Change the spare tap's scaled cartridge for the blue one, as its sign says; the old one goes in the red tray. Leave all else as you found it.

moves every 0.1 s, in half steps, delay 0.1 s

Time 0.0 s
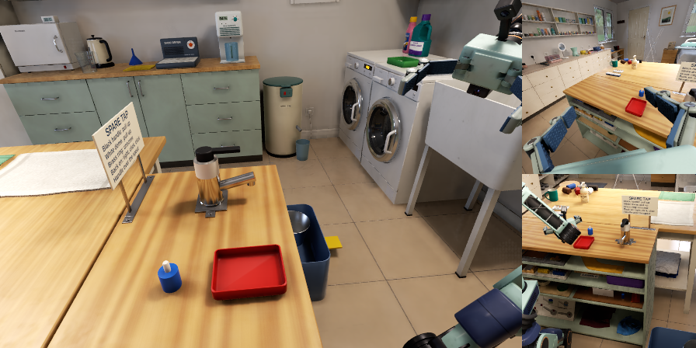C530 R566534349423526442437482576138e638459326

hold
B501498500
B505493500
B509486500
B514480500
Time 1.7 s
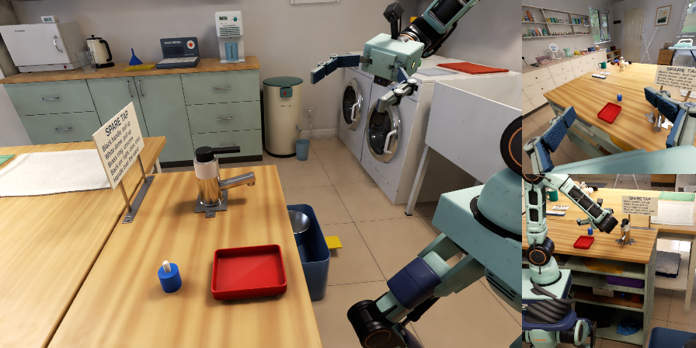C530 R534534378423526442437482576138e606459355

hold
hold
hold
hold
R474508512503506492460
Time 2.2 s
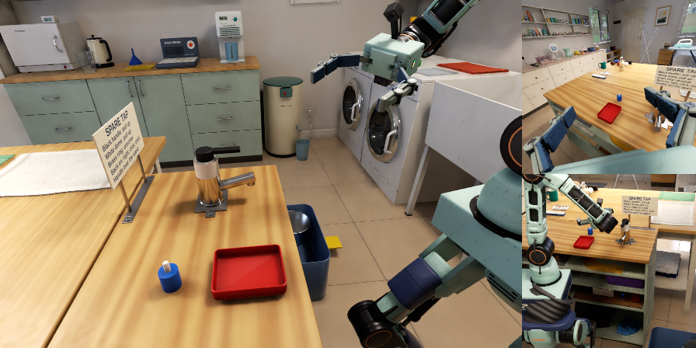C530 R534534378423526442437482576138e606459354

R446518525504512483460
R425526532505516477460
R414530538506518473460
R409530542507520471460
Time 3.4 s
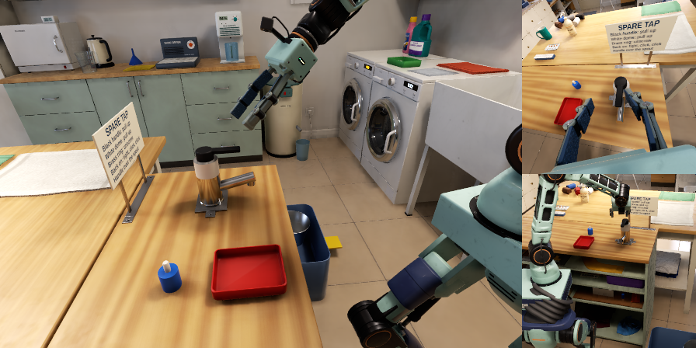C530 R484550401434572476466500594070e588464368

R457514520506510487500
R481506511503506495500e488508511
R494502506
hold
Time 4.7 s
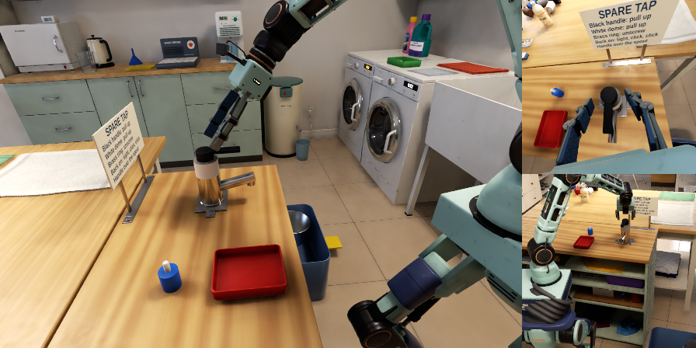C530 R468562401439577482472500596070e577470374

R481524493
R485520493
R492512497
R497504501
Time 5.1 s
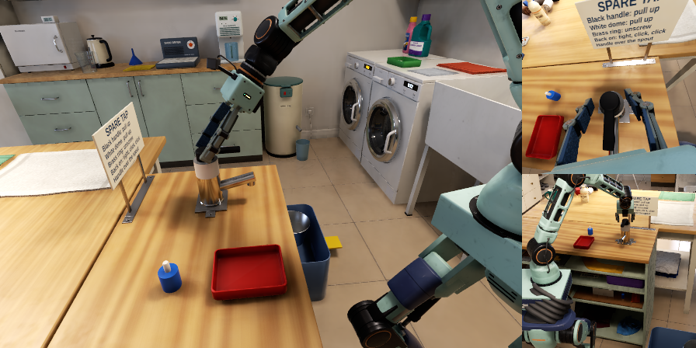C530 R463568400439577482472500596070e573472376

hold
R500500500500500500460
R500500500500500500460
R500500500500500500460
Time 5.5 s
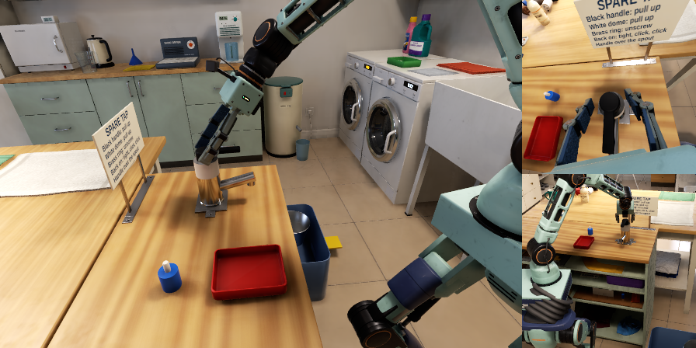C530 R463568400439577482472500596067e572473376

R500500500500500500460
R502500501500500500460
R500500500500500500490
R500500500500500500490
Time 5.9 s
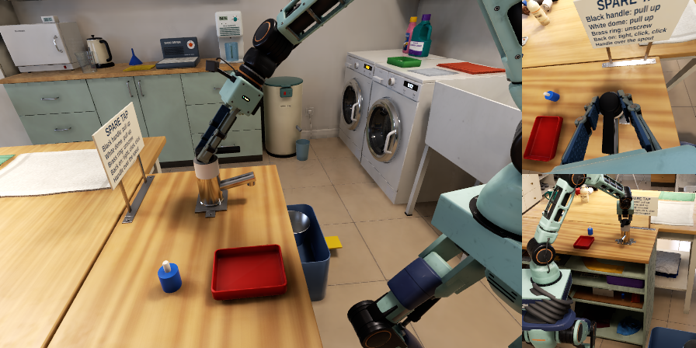C530 R463568400439577482472500596040e572473376

R500500500500500500490
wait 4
R500488500
R500478500
R500466500
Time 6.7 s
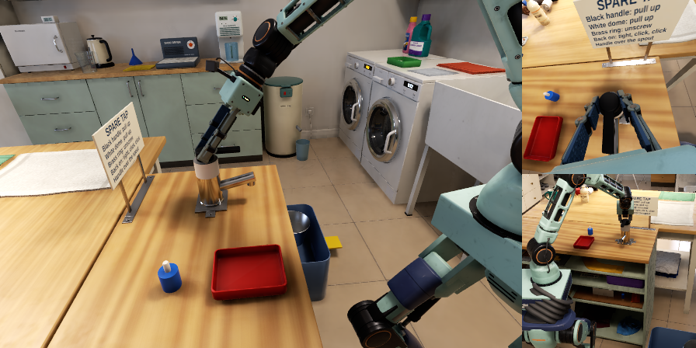C530 R463568400439577482472500596040e572473376

R503472499
R500488500
hold
hold
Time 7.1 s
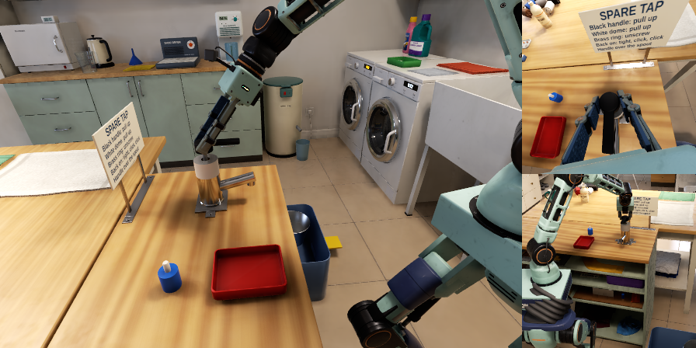C530 R463563400439577482472500596040e574471374

hold
R513500475500496500500
R529500447500492500500
R540498426500490500500
R546500418499486497500
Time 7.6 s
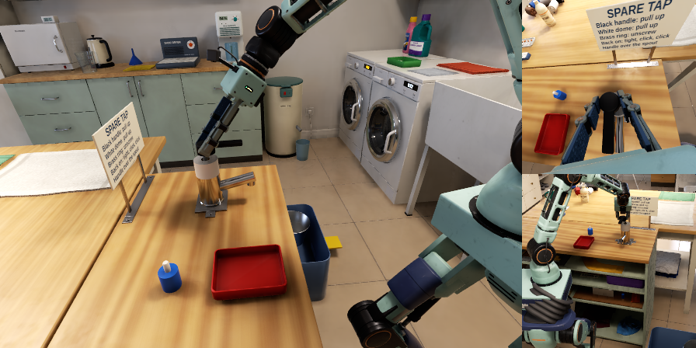C530 R466563394439577480469500595040e576469372

R550510415499484497500
R547524419500486500500
R533552441500490500500
R521578464498494499500e483512530
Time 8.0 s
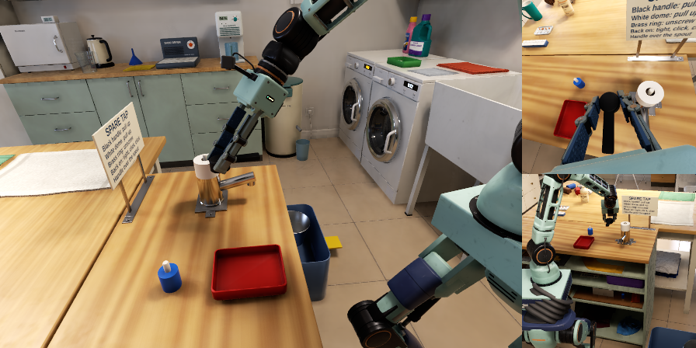C530 R476565377442577475460499592040e583465364

R509596482e468524550
R505596496
R503590499500498500500
R502578501
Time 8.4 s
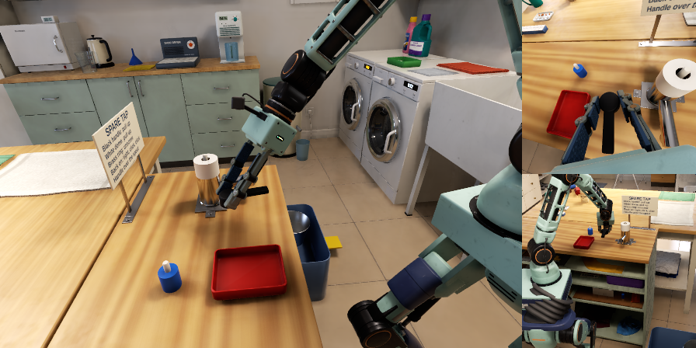C530 R478587372443577473458500591040e576471377

R501558498
R501538498
R502526501
R500522500
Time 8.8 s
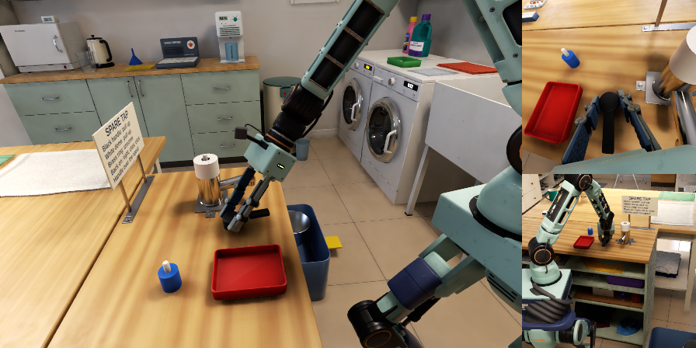C530 R478598372443578473457500590040e572477384

hold
R500502500
hold
hold
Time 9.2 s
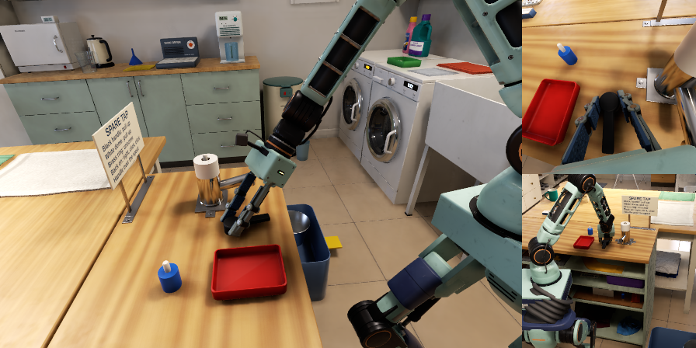C530 R478601372443578473457500590040e572478386

R500500500500500500524
hold
hold
hold
hold
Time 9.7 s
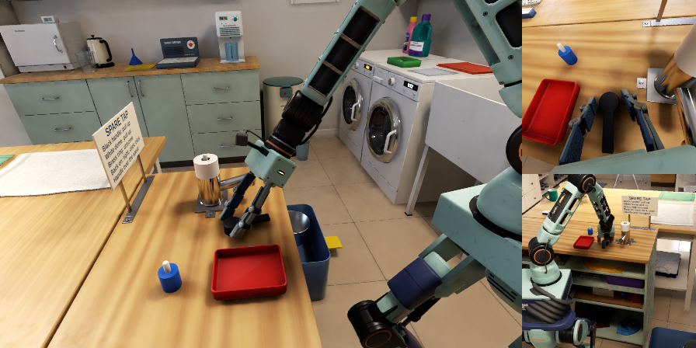C530 R478601372443578473457500590063e572478386

hold
R500496500
R500470500
R500438500
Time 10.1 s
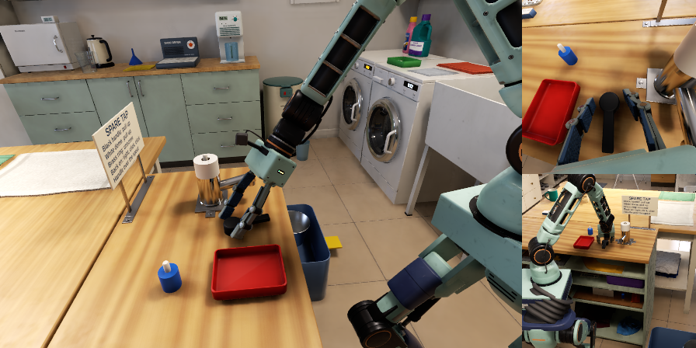C530 R478600372443578473457500590064e572478386

R500410500
R499396502
R498390503
R496392509
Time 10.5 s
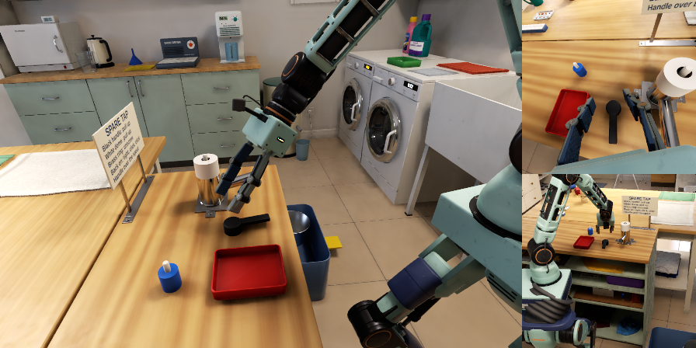C530 R478579372443577473457500590064e578468372

R489404531500502500500
R482422557500504500522
R475454584498506499500
R471482600498506499500
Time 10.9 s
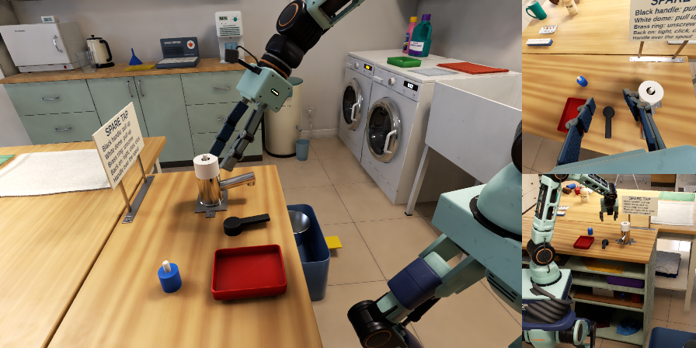C530 R476560380442577474459500591067e585464364

R470504606500506500500e467528559
R471518598499506502500e467532559
R472546558e465532547
R475572513502502501500e467528533
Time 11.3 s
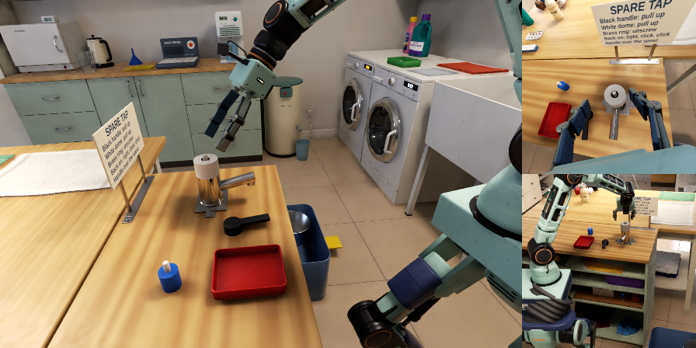C530 R470562401442577476463501593086e578470375

R475566491
R476546489
R478530490
R480526490
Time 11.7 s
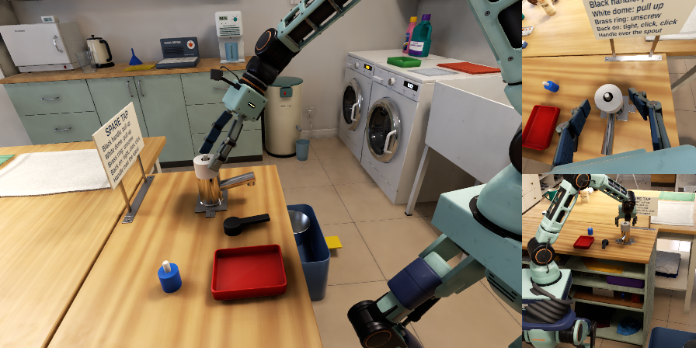C530 R465574401441578477463500593086e571475380

R488514492
hold
hold
R502500501500500500460
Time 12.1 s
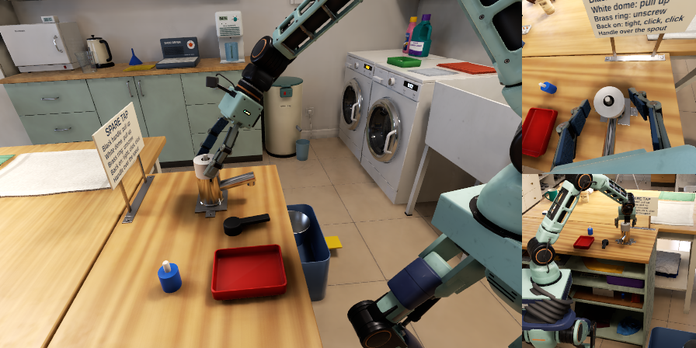C530 R462576400441578477463500593086e569477381

R502500501500500500460
R500500500500500500460
R500500500500500500460
R500500500500500500460
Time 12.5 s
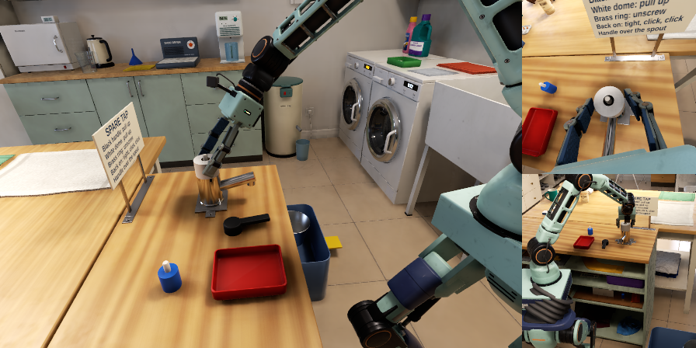C530 R463576400441578477463500593062e569477381

R501500498500500500460
R501500498500500500490
R501500498500500500490
R501500498500500500490
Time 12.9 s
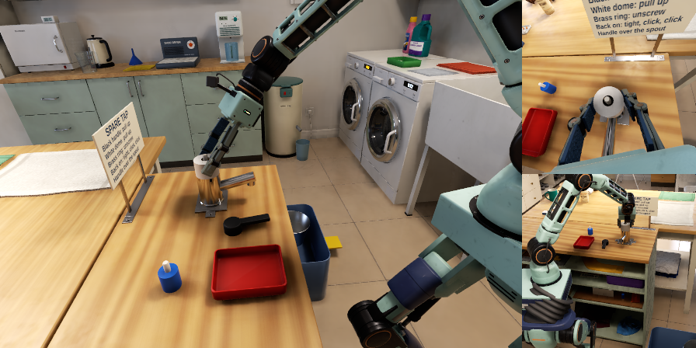C530 R462576400441578477464500593056e569477381

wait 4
R501490498
R499480497
R498468499
R498452499
R500450500
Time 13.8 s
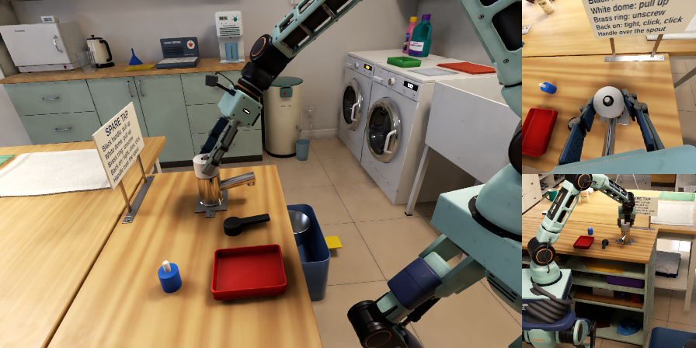C530 R462574400441578477464500593056e569476380

R499452502
R500454500
R500466500
R500484500
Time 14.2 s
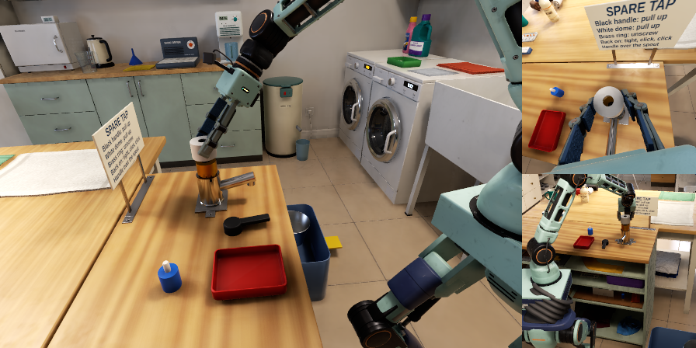C530 R462563400441577477463500593056e572473376

hold
hold
hold
R491500473500494500500
R485500443500490500500
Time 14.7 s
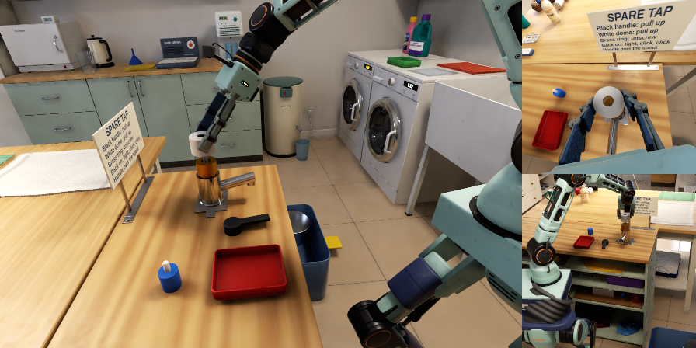C530 R462561399441577477463500593056e572473376

R479500418500486500500
R478500408500482500500
R476510404500480500500
R477522407500482500500
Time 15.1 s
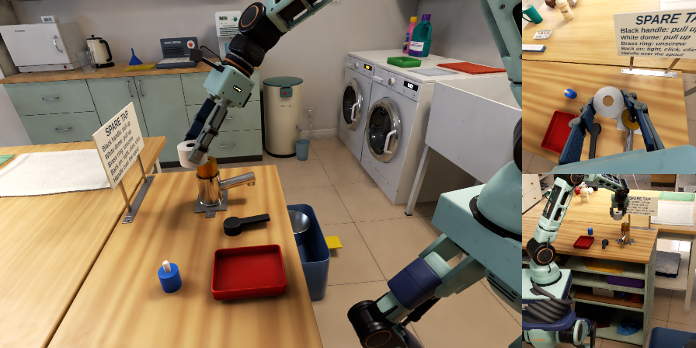C530 R458561384444578471454500589056e570472372

R481548422497486501500
R486572444499490502500e469524518
R493590470499494502500
R499594490
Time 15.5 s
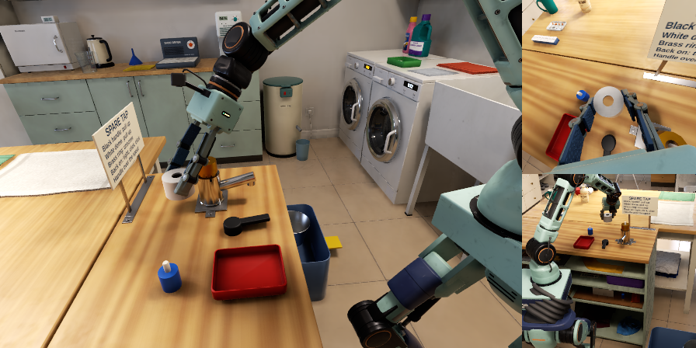C530 R454571367447577465444500583056e564476372

R502592497
R501578498
R502558501
R500540500
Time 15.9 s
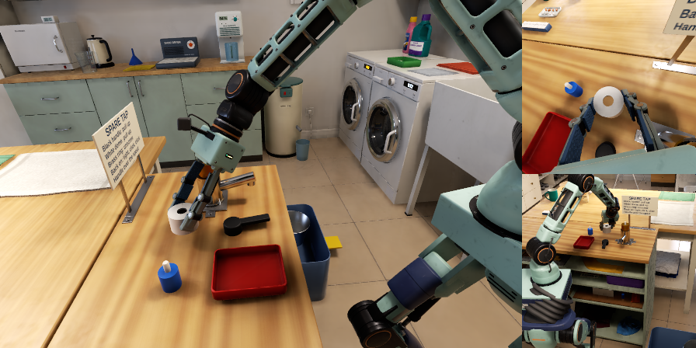C530 R454592366447577464444500583056e557484380

R502528501
R500522500
R501512498
R500504500
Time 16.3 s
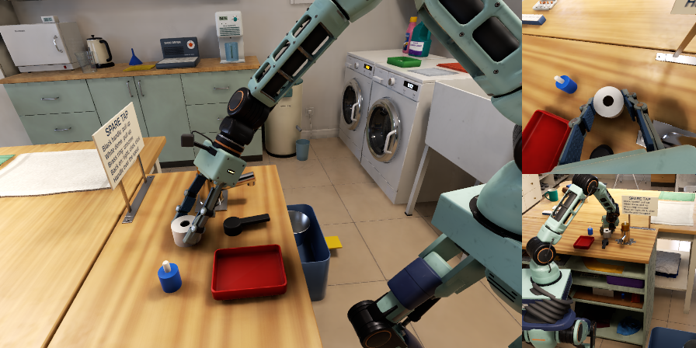C530 R454598366447577464444500583056e555487382

hold
hold
R500500500500500500524
hold
hold
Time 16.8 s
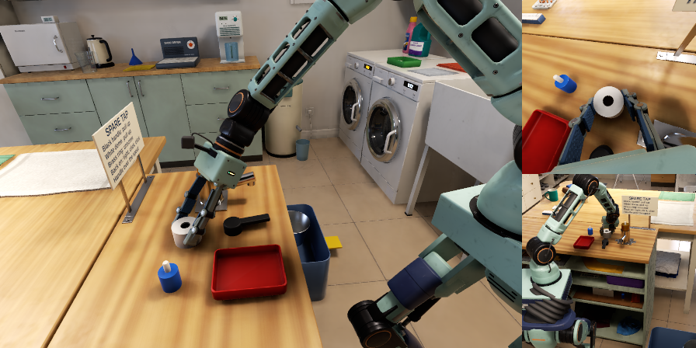C530 R454598366447577464444500583057e555487382

hold
hold
hold
R500484500500502496500
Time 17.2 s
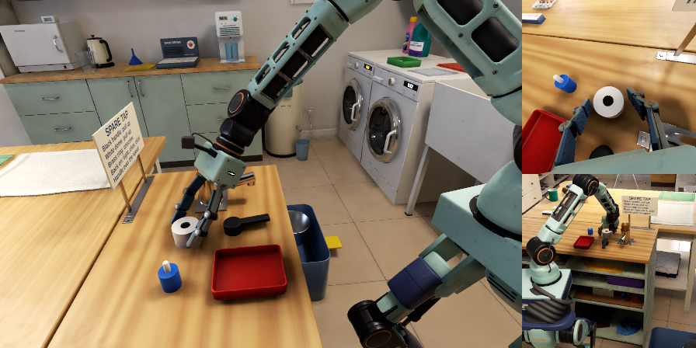C530 R454598366447577464444500583080e555487382

R499456502503506492500
R499426502503512488500
R501408503505516484500
R500400504505518482500
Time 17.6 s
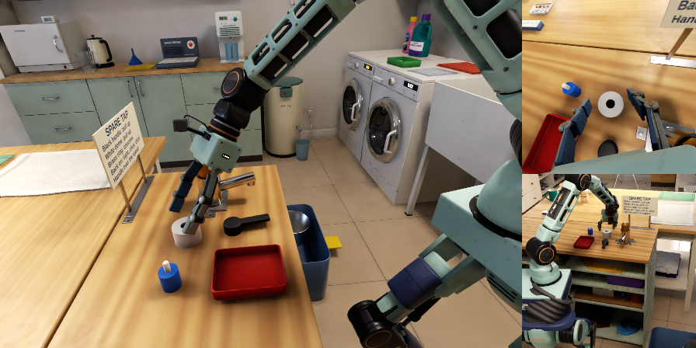C530 R454587366450581468449503586080e557481374

R502398508506520480500e522468443
R504412519507522478500
R506432532506524475500
R507456545506526475497
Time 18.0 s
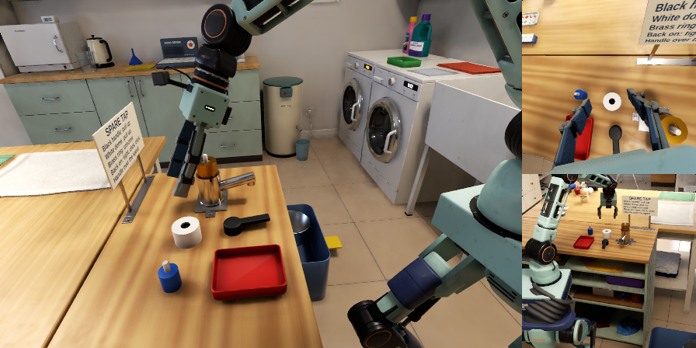C530 R455566369459589479464506593080e561474361

R509476553507526474500
R511488557507526474500
R511498557506526475500
R513502561506526475500
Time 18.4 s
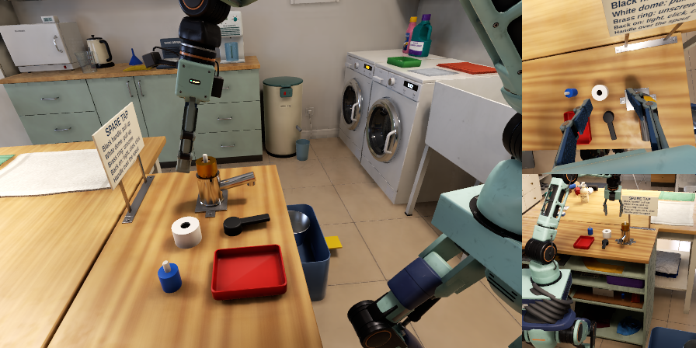C530 R457561380473596489484507598078e556477358

R513502561506526475500
R513502558506524475500
R511500557506524475500
R509502549506520480500
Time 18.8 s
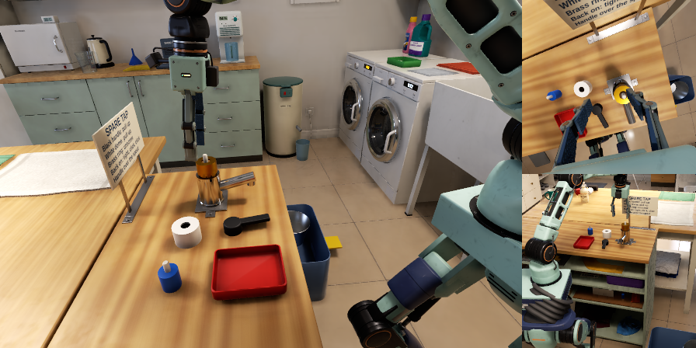C530 R460561393490599497504504600077e547485360

R508502536504516486500
R506500520503510492500
hold
R499502502501500498500
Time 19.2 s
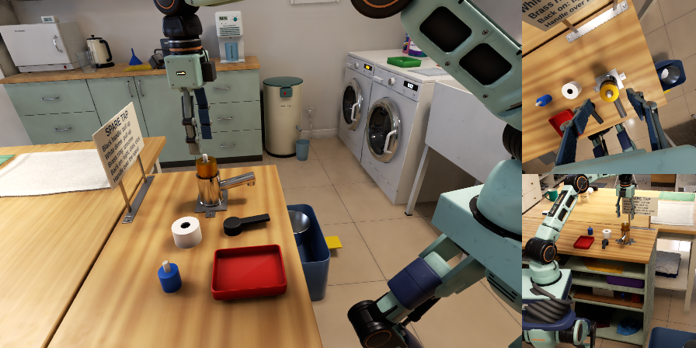C530 R461561400500600499515501599078e541493364

R500500500
hold
hold
hold
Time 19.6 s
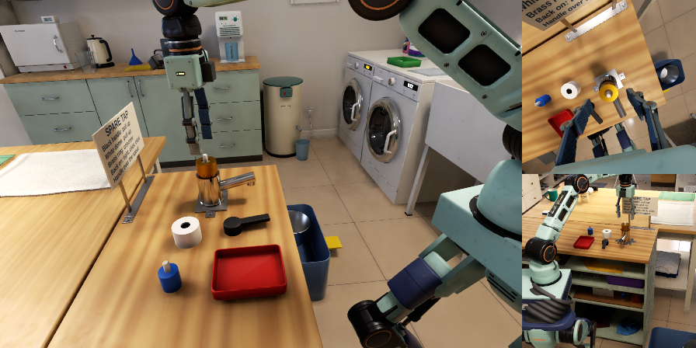C530 R461561400500600500515500599077e541493364

hold
R501528498
R504554498
R505558496
R502544497
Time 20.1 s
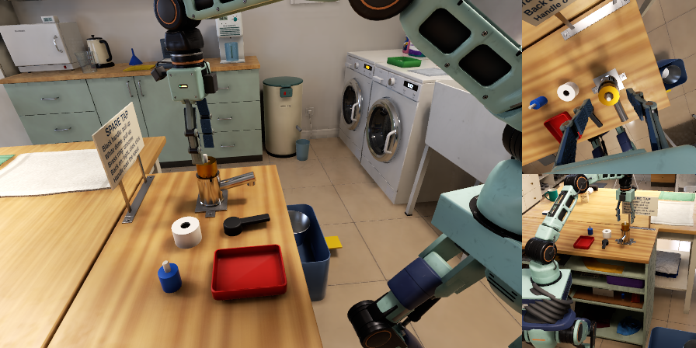C530 R462569399500600500515500599078e540493363

R501534498
R500530500
R500518500
hold
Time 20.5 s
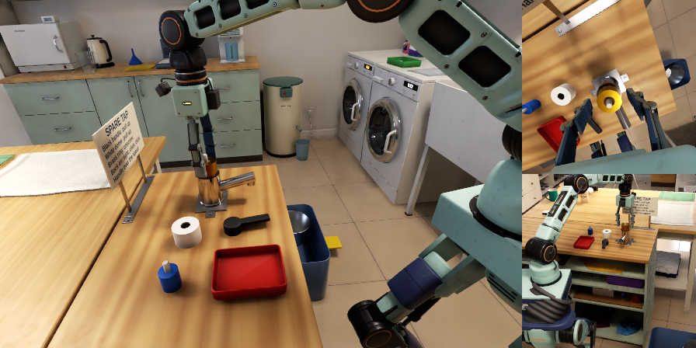C530 R462576399500600500515500599078e540494363

hold
R500500500500500500460
R500500500500500500460
R500500500500500500460
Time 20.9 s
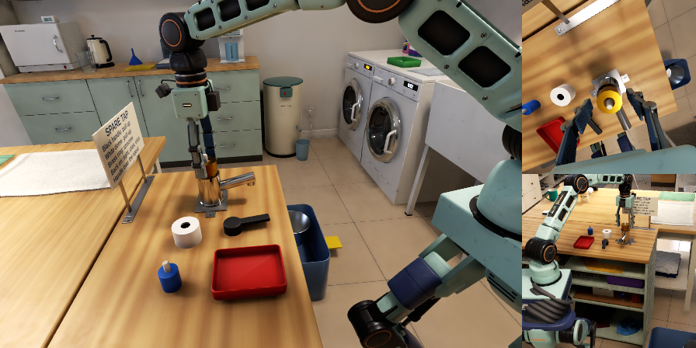C530 R462576399500600500515500599073e540494363

R500500500500500500460
R500500500500500500460
R501500498500500500490
R501500498500500500490
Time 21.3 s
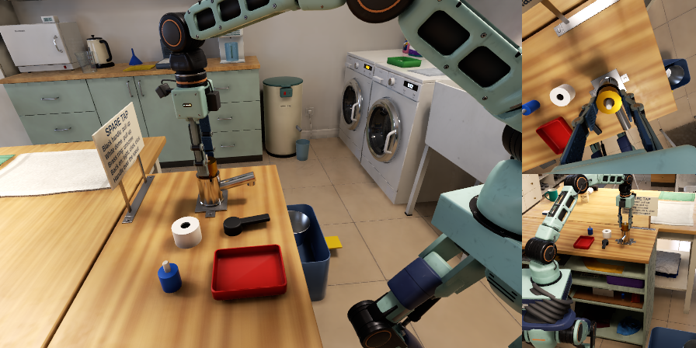C530 R462576399500600500515500599048e540494363

R501500498500500500490
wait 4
R501500498500476500500
R501500498499450502500
R499500497497422501500
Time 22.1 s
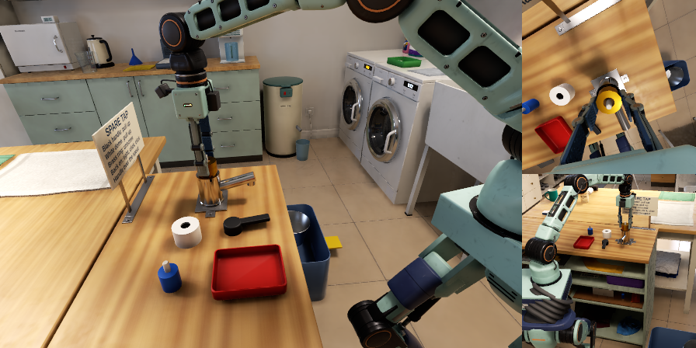C530 R462576399500600500508500600048e540494363

R499500497497400501500
R499500497497390501500e510498528
R499498497496388500500
R499498497496388500500
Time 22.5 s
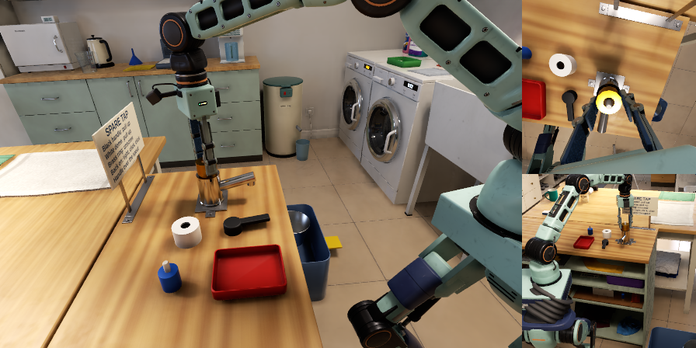C530 R462576399500600501435499576048e542493368

R499498497496390500500
R499498497496390500500
R499498497496388500500
R499498497497388498500
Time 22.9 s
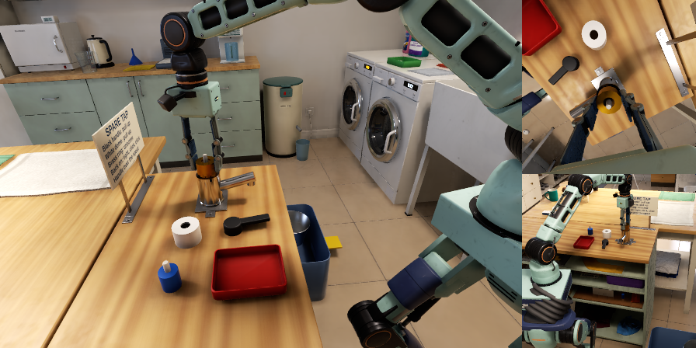C530 R462576399499600501401499514048e544492370

R499498497497390498500
R499498497497388498500
R499498497497390498500
R501498498497390501500e507506526
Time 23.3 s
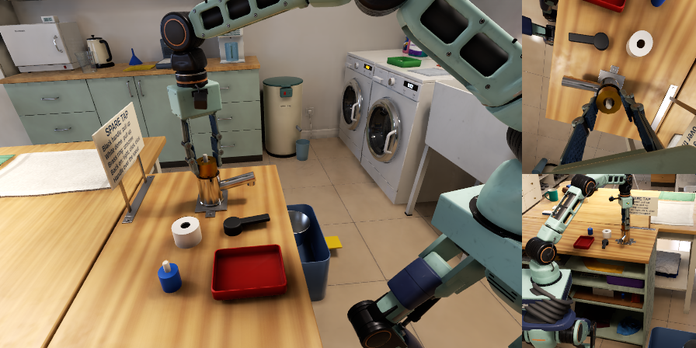C530 R462576399499600500424500435048e545493374

R501498498497388501500
R501498498497388501500
R501498498497390501500
R501496498496390500500
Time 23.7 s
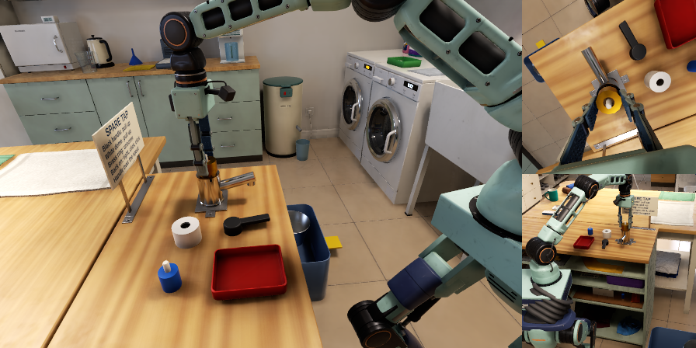C530 R462576399500600501496501400048e546494379

R501496498496388500500
R500496500496388500500
R500496500496390500500e505514529
R500496500496388500500
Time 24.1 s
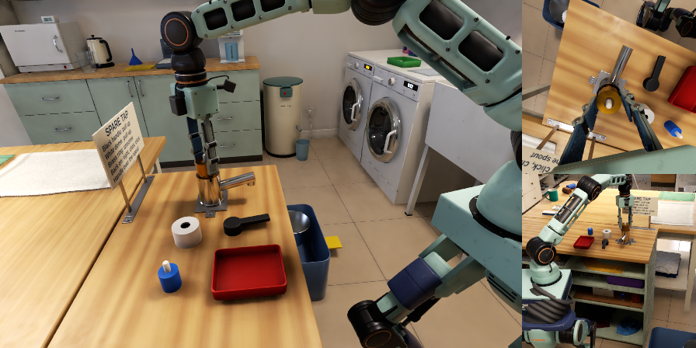C530 R462576399500600501571501430048e547495382

R500496500496388500500
R500496500497390501500
R498496499497390501500
R497496501497388501500
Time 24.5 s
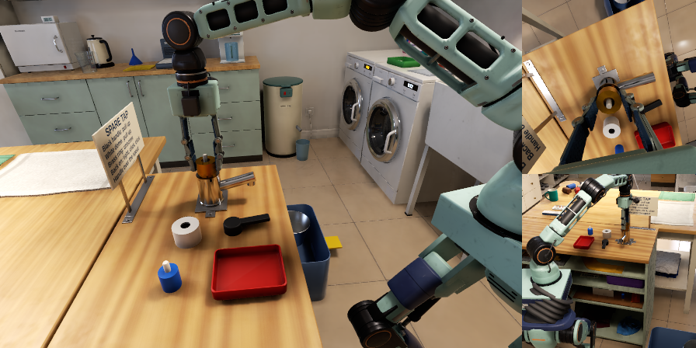C530 R462576399500600500600500505048e548497387

R497496501497390501500
R497496501499390502500
R497496501498394503500e503516521
R497496501498412503500
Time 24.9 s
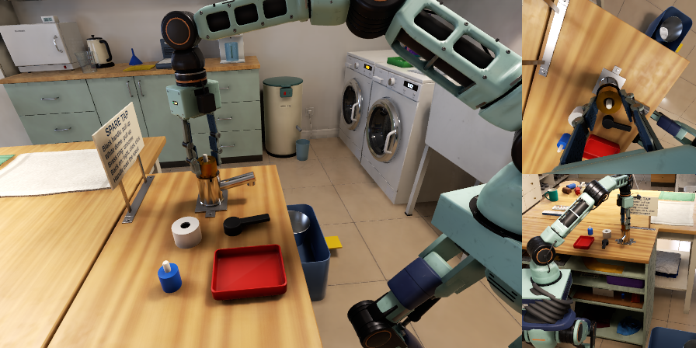C530 R462576399501600500563499577048e548500391

R497496501498436503500
R497496501498466503500
hold
hold
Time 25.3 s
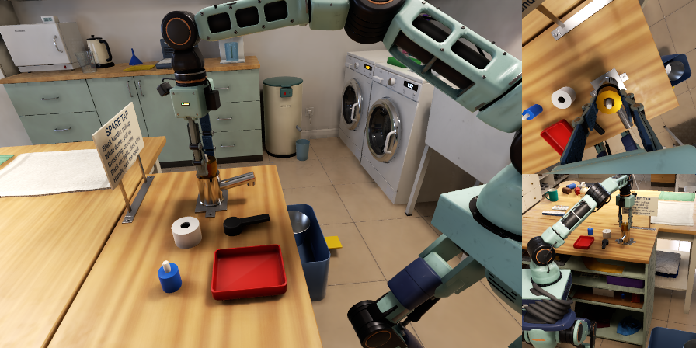C530 R462576399501600501518499598048e549502393

R496496500497500501517
hold
R498496499
R503502499499502502500
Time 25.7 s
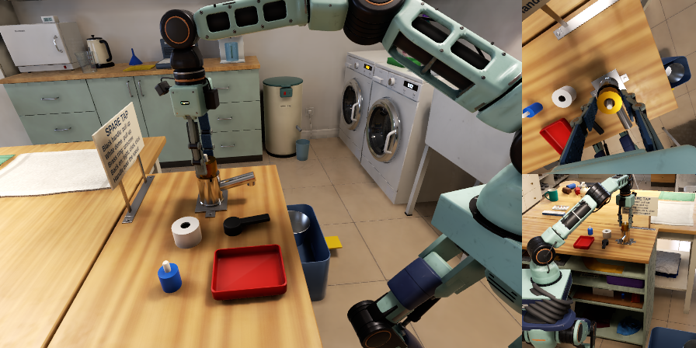C530 R461575399501600500518500598063e548503393

R500502500499504502500
R500500500500522500500
R500500500500546500500
R500500500500574500500
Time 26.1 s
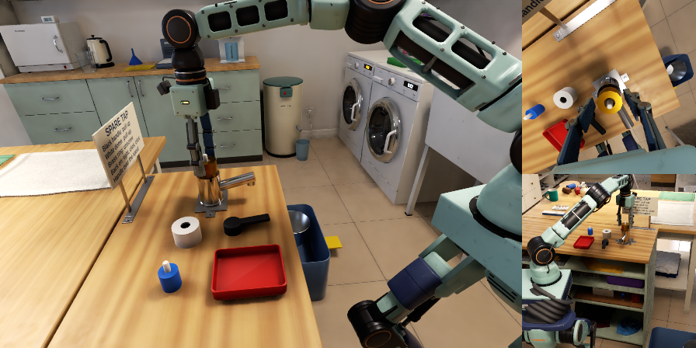C530 R461575399500600500529500596065e549502393

R500502500501596498500
R500500500501606498500
R500500500501608498500e498490489
R500500500501608498500
